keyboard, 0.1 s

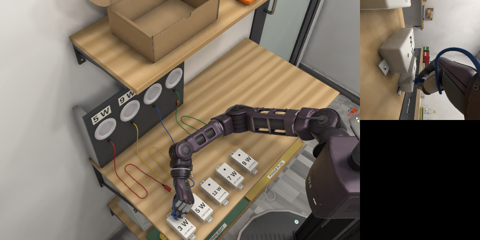R -5 1090 428, -47 63 -62, 62 -25 -74, 0, tips 6 35 102, 13 52 106, 5 38 53, -9 36 47, -18 35 43. Base. Camera 1132, 1 81 59, 100 -1 0

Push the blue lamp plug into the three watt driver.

> a1 f1 k1 l1
